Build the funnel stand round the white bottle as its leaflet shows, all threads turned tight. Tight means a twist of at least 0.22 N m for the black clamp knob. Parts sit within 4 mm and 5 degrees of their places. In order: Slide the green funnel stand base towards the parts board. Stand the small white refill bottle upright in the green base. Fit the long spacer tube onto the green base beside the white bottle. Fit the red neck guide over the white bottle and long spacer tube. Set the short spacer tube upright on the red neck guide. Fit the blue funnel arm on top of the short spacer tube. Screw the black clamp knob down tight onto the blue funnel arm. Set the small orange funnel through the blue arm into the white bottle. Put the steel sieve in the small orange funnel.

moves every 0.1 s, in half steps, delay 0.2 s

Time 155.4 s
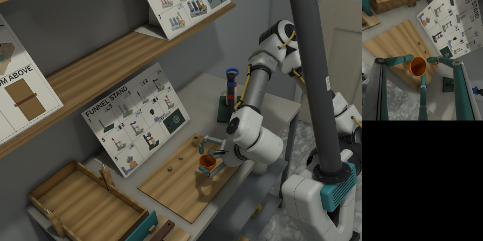C540 R500689435448568553539464585049t500465699i517510697m468521700e569614475

R532414625501486498500e657542614
R533416626500486500500e660552602
R538418626500484500500
R540420627500484500500
R541424628500484500500
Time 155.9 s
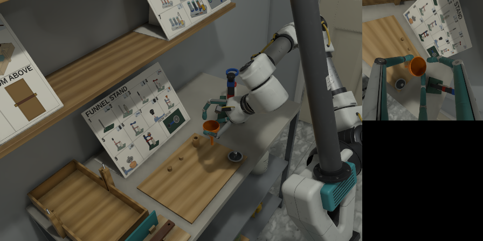C540 R506673460444568547530464588049t500465699i517510697m468521700e599621497

R542426631500484500500
R544428631500484500500e628578538
R546432632500484500500e621576528
R546436632500484500500
R547440635502484501500
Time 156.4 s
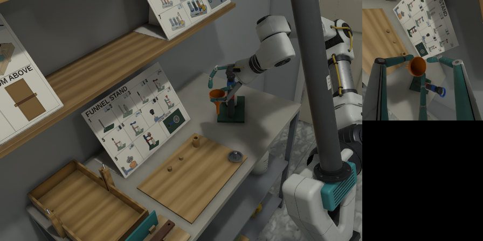C540 R514658486439569539520465592049t500465699i517510697m468521700e625636507

R549444636502482501500
R550448638502482501500
R552454639501482503500
R550462643501482503500e553550501
R547474644501482503500m512482496e544546501
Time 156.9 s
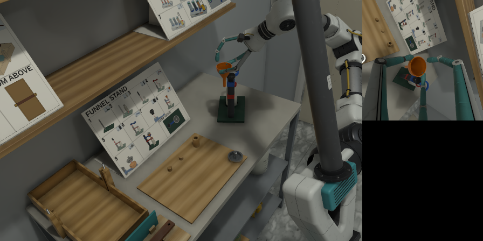C540 R523648512434569532509465593049t500465699i517510697m468521700e640648510

R547486644502482501500e535542501
R543510638502484501500e530544503
R539534624502488501500
R527560592501492503500
R517578557
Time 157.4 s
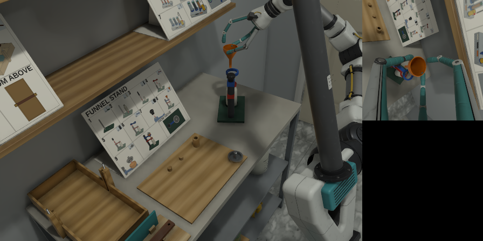C540 R532647540431568523498465594049t500465699i517510697m468520700e647657510

R508586526
R503584508
R503576499
R502566496
R500544496
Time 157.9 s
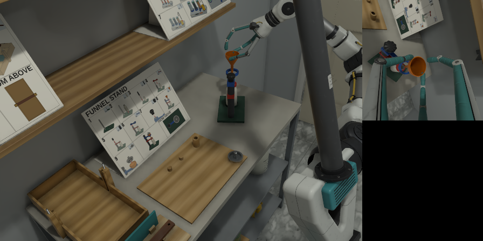C540 R534663548429567522497465594049t500465699i517510697m468520700e654666509

hold
hold
hold
hold
R499498497
hold
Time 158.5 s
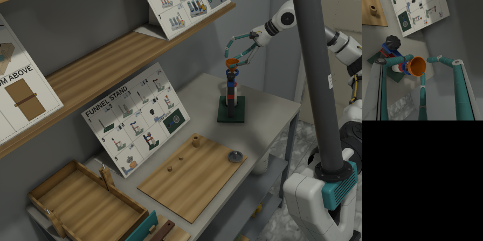C540 R534669548429567522497465594049t500465699i517510697m468520700e657668508

hold
R500500496501498498500
R500504496503498499500
R500508496504498500500
R499512497504500500500
R499512497
R499514497
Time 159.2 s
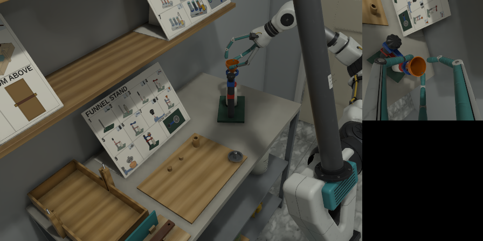C540 R534671548429567523496464593049t500465699i517510697m468520700e657669508

R500514496
R502514496
R500512496
R499512497
R499512497
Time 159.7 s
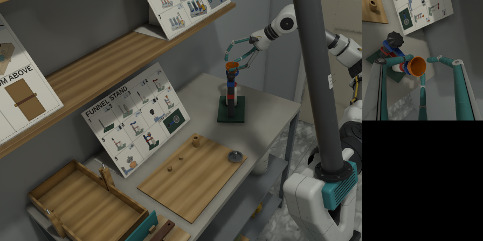C540 R534674548430567524496463593049t500465699i517510697m468520700e658670508

R499512497
hold
hold
R499496497
hold
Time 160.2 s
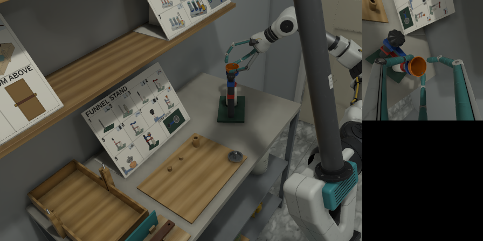C540 R534675548429567524496463593049t500465699i517510697m468521700e659671507

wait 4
Rt500506499m506491498
Rt500501500m500500501
Rt500499500i501501500m499500500
Rt500498500i502501500m499500500
Rt500498500i503501500m498500500
Rt500497500i503502500m498501500
Rt500491500i513507502m493503500
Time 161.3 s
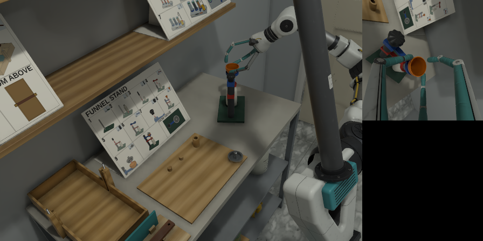C540 R534675548430567523496463593054t500462699i519511697m466522700e659671507

Rt500491500i518510502m492503499
Rt500496500i515509502m495501500
Ri508505501m500499500
R508490493
R521476488i502501500
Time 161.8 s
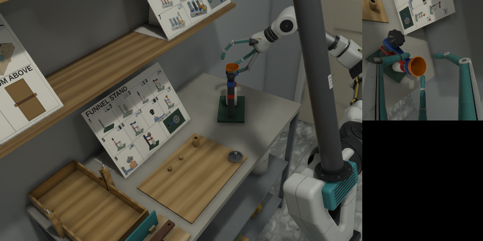C540 R534675548430567523496463593079t500454699i538522699m459524700e659671507

R537470478497502501500
R547476460494504499500
R550498437479512497500
R549522410461524495500
R543540390444534491500
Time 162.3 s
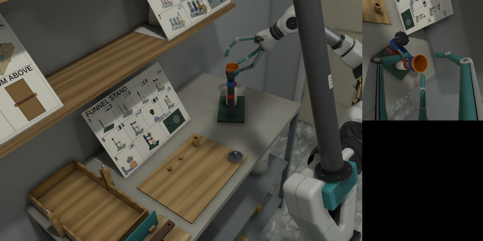C540 R541672543430568523498466594080t500454699i540523699m460524700e663671505

R536552377434542489500
R523560372432546485500t500506500i495497500m505497500
R510564370433550484500t500511500i490494500m510494500
R496566368434550480500t500512500i490494500m510494500e487492509
R485566367440552478500t500512500i490494500m511494500
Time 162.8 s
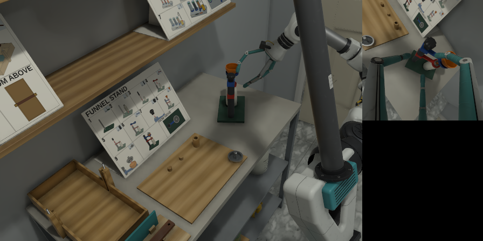C540 R548684517441580509527509596063t500463700i533519699m467519700e666672503

R476564367442550477500t500511500i490494500m510494500
R470564366445552476500t500504499i494497499m506496498
R461560367448550475500t500501500i499500500m501499500
R454558368451550473500t500501500i500499500m501499500
R449552370456548472500t500506499i494496499m506496499
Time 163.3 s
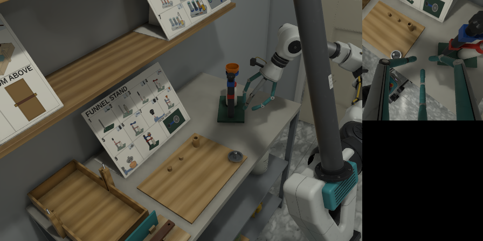C540 R545697493453588496557534575040t500473699i523514699m477513699e658669508

R446550371460548472500t500501500i499499500m502499500e402472535
R451546384468540478500t500502500i498499500m503499500e409480528
R460542406478528485500t500498501i501501501m498501501e429488520
R473532434e455498512
R486520465
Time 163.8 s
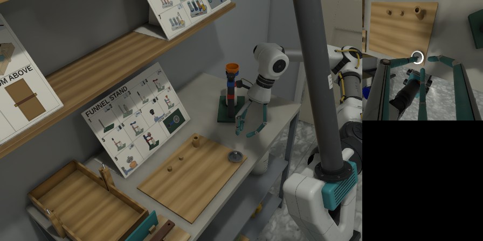C540 R535708468466593484582537544034t500476699i520512699m480511699e638664515

R495506482498502499500
R499500493
hold
hold
hold
hold
